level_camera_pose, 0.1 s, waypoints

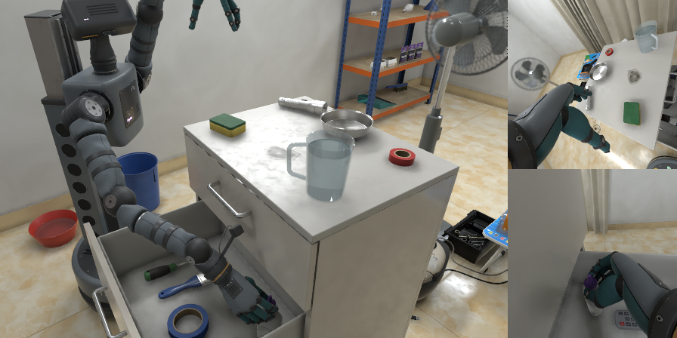R 36 773 638, 60 75 27, 41 0 -91, 22, tips 15 30 124, 20 66 125, 3 67 125, -12 60 122, -28 62 109. L -110 201 1082, 0 100 0, -99 0 13, 96, tips 15 12 123, 21 -106 124, 4 -106 125, -13 -107 122, -28 -104 102. Camera 929, 0 52 86, 100 0 0
R509693409560575527541500409022t500500500i500500500m500500500r500500500l500500500 L473550520500600500401500513096t500500500i500500500m500500500r500500500l500500500

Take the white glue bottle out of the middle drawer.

R506690408560575528543500409007t505535484i500479492m501487495r500501500 L472550520500600500401500513096
